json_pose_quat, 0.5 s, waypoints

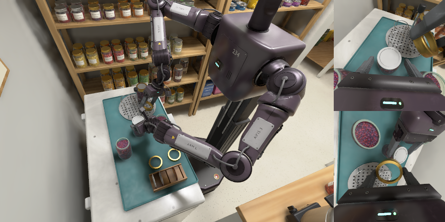R 440 -147 1029, 46 10 -88, 80 39 46, 73. L 501 -83 971, 23 -71 -67, -95 -31 1, 88. Base. Camera 599 457 1729, -27 -58 -77, -93 35 7
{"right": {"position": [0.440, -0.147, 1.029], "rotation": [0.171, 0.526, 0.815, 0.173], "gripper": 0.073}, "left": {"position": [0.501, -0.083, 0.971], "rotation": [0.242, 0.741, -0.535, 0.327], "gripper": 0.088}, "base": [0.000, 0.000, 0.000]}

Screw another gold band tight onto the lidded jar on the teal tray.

{"right": {"position": [0.467, -0.127, 1.022], "rotation": [0.118, 0.524, 0.834, 0.122], "gripper": 0.065}, "left": {"position": [0.503, -0.091, 0.953], "rotation": [0.299, 0.699, -0.510, 0.402]}}
